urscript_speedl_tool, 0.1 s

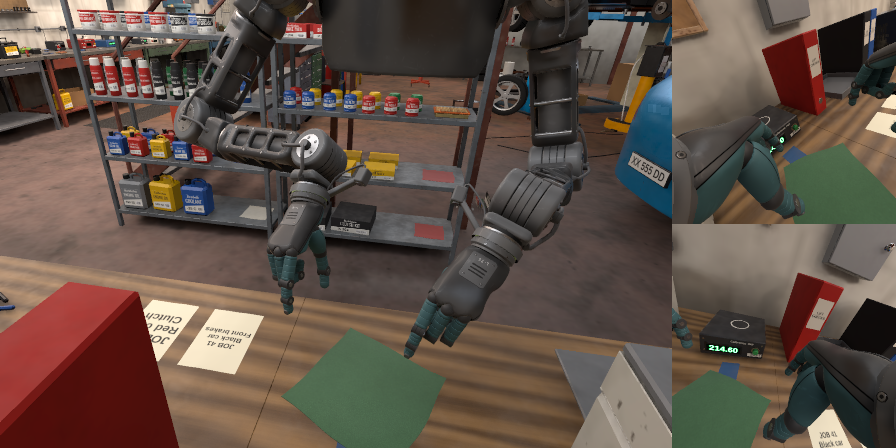R -33 380 486, 18 96 -22, -57 -9 -82, 50, tips 15 4 125, 15 93 126, 6 44 74, -10 40 66. L 136 384 409, -27 96 9, 56 8 82, 49, tips 15 -4 125, 16 -93 126, 6 -44 74, -10 -40 66. Base. Camera 539, 1 47 88, 100 -3 0

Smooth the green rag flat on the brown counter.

speedl(in_tool([0.010, -0.073, 0.219, 0.05, 0.06, 0.05]), a=5) # right
rq_move(130) # right
set_thumb([0.001, 0.017, 0.001]) # right
set_index([0.001, -0.015, 0.009]) # right
set_middle([0.000, 0.000, 0.000]) # right
set_ring([0.000, 0.000, 0.000]) # right
speedl(in_tool([-0.048, 0.008, 0.191, -0.04, 0.07, 0.13]), a=5) # left
rq_move(130) # left
set_thumb([0.001, -0.017, 0.001]) # left
set_index([0.000, 0.024, 0.002]) # left
set_middle([0.000, 0.000, 0.000]) # left
set_ring([0.000, 0.000, 0.000]) # left
set_base([0.000, 0.000, 0.00])
